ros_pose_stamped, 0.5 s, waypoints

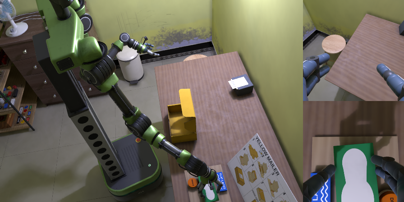R 372 -731 824, -12 -35 -93, -98 21 4, 65, tips 0 -40 145, 12 39 147, -12 45 147. L 492 267 1028, 75 5 -66, 7 -100 1, 84, tips 0 51 146, 12 -50 147, -12 -50 147. Base. Camera 87 -1226 2339, 12 63 -77, 91 -37 -16
right_pose: {position: {x: 0.3720, y: -0.7314, z: 0.8241}, orientation: {x: 0.620, y: -0.762, z: 0.100, w: 0.157}}
right_gripper: {position: 0.0654}
right_thumb: {thumb_x: 0.0000, thumb_y: -0.0404, thumb_z: 0.1450}
right_index: {index_x: 0.0115, index_y: 0.0390, index_z: 0.1465}
right_middle: {middle_x: -0.0115, middle_y: 0.0451, middle_z: 0.1467}
left_pose: {position: {x: 0.4919, y: 0.2670, z: 1.0278}, orientation: {x: -0.909, y: -0.036, z: -0.415, w: 0.009}}
left_gripper: {position: 0.0839}
left_thumb: {thumb_x: 0.0000, thumb_y: 0.0507, thumb_z: 0.1458}
left_index: {index_x: 0.0115, index_y: -0.0500, index_z: 0.1468}
left_middle: {middle_x: -0.0115, middle_y: -0.0504, middle_z: 0.1468}
base: {forward: 0.0000, left: 0.0000, turn_left: 0.000}

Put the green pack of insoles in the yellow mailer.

right_pose: {position: {x: 0.3864, y: -0.7050, z: 0.9134}, orientation: {x: 0.821, y: -0.436, z: 0.017, w: 0.368}}
right_gripper: {position: 0.0507}
right_thumb: {thumb_x: 0.0000, thumb_y: -0.0251, thumb_z: 0.1430}
right_index: {index_x: 0.0115, index_y: 0.0298, index_z: 0.1454}
right_middle: {middle_x: -0.0115, middle_y: 0.0295, middle_z: 0.1454}
left_pose: {position: {x: 0.4919, y: 0.2672, z: 1.0276}, orientation: {x: -0.909, y: -0.034, z: -0.414, w: 0.008}}
left_gripper: {position: 0.0851}
left_thumb: {thumb_x: 0.0000, thumb_y: 0.0506, thumb_z: 0.1457}
left_index: {index_x: 0.0115, index_y: -0.0497, index_z: 0.1467}
left_middle: {middle_x: -0.0115, middle_y: -0.0512, middle_z: 0.1469}
base: {forward: -0.0004, left: 0.0001, turn_left: 0.000}
